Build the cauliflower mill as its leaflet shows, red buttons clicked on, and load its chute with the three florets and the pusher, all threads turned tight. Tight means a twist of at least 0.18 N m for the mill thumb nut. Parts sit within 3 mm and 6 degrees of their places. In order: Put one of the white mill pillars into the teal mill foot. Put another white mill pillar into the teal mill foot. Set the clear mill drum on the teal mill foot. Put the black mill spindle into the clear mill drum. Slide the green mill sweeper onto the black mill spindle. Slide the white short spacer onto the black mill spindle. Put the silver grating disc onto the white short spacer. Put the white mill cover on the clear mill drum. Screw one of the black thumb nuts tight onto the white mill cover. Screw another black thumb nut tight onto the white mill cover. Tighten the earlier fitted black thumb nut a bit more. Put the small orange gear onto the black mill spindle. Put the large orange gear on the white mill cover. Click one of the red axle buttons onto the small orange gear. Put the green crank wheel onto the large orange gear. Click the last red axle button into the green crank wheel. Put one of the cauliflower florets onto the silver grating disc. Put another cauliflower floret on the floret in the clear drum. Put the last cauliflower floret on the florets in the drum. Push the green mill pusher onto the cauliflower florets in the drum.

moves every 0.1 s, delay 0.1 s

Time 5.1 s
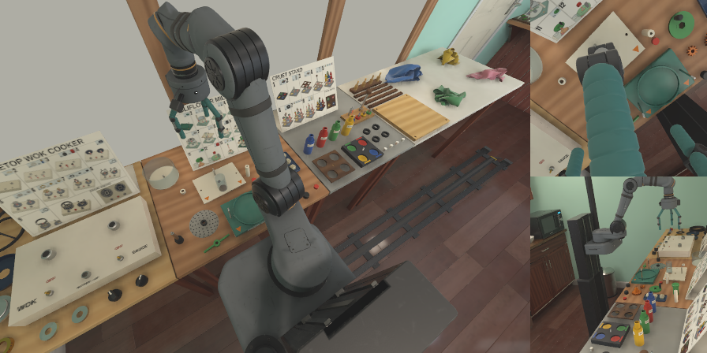C555 R449621383499600500585500553128e489546340 E469555

R518512508500500500460
R525527511500500500460
R529536513500500500460
R530541513500500500460
R529543513500500500460
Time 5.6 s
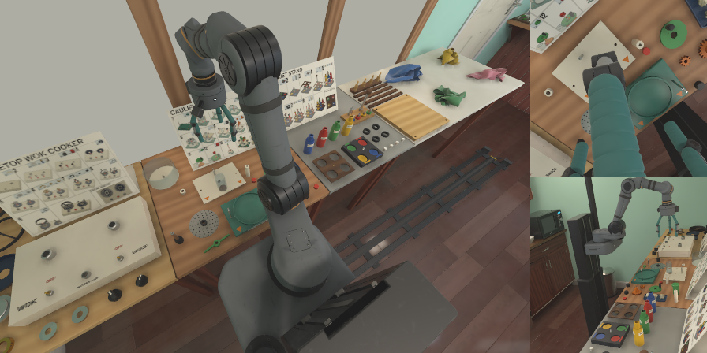C555 R460633389500600500585500553110e494546342 E469555

R527545512500500500460
R526545512500500500460
R524546511501500500460
R522547510501500500465
R519548508
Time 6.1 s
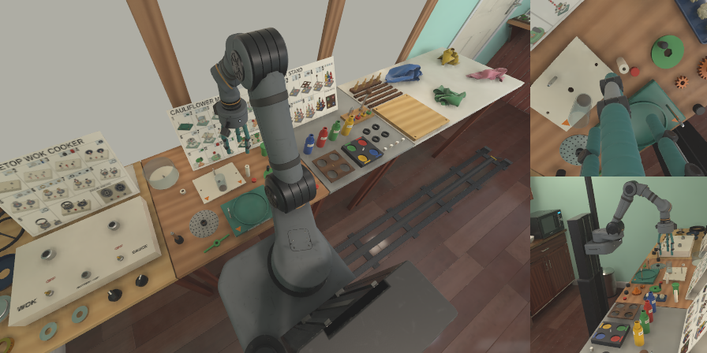C555 R474658395500600500585500553065e498550352 E469555

R515548507
R508540504
R503530502
R500515500
R500504500
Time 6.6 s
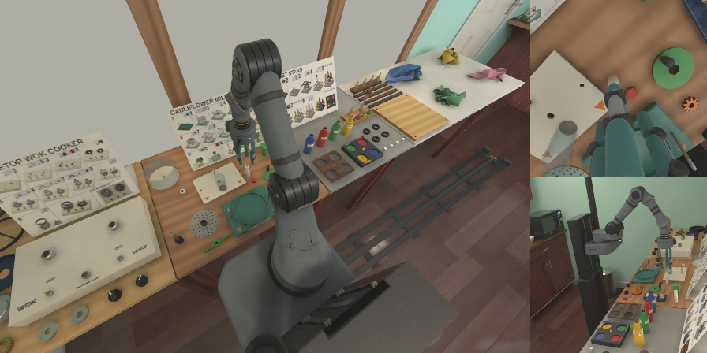C555 R480679397500600500585500553044e496560364 E469555

R500500500
hold
R500502500
R499510500
R499520500
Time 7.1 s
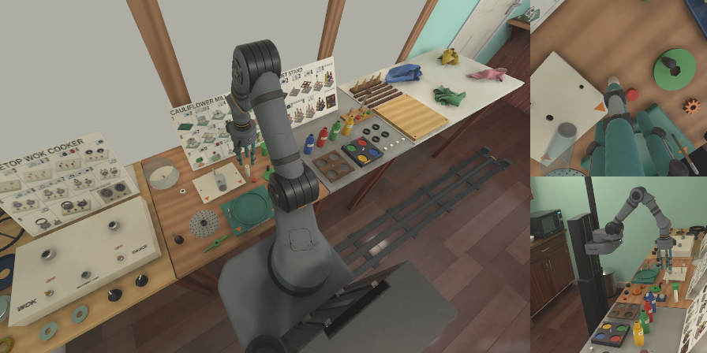C555 R479681398500600500585500553044e496561365 E469555

R499528500
R499531501
R499527500
R499520500
R500510500
